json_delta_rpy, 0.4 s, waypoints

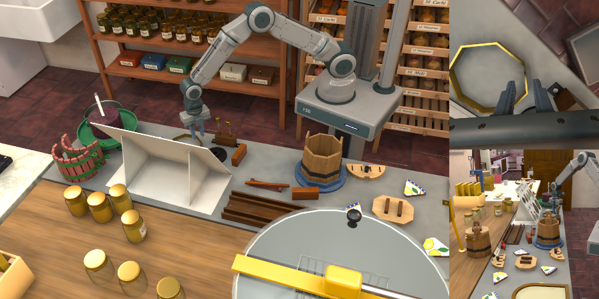R 530 -361 43, 1 0 -100, -91 42 -1, 26. Base. Camera 1406 584 1127, -54 -50 -68, -62 78 -8

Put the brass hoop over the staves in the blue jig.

{"arm": {"position": {"x": -2.3, "y": -0.1, "z": -20.9}, "rotation": {"roll": -0.2, "pitch": 0.5, "yaw": 0.3}}}
